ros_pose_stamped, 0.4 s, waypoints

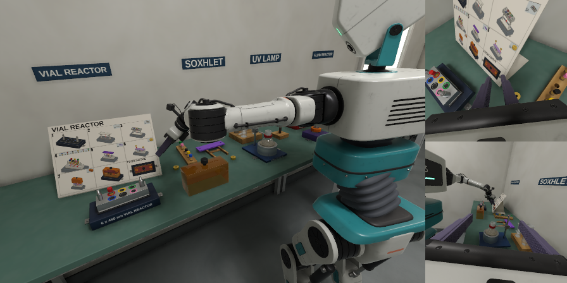R 449 -102 1085, -8 99 -7, 100 8 2, 128. L 357 700 950, 30 60 -74, 89 -45 0, 27. Base. Camera -448 614 1331, 90 -17 -41, -20 -98 -5
right_pose: {position: {x: 0.4492, y: -0.1018, z: 1.0847}, orientation: {x: -0.490, y: -0.543, z: -0.469, w: 0.495}}
right_gripper: {position: 0.1280}
left_pose: {position: {x: 0.3568, y: 0.7000, z: 0.9502}, orientation: {x: -0.793, y: -0.491, z: -0.306, w: 0.190}}
left_gripper: {position: 0.0266}
base: {forward: 0.0000, left: 0.0000, turn_left: 0.000}

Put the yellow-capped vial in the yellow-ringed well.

right_pose: {position: {x: 0.4491, y: -0.1019, z: 1.0847}, orientation: {x: -0.490, y: -0.543, z: -0.469, w: 0.495}}
left_pose: {position: {x: 0.4656, y: 0.5844, z: 0.9179}, orientation: {x: -0.870, y: -0.339, z: -0.334, w: 0.129}}
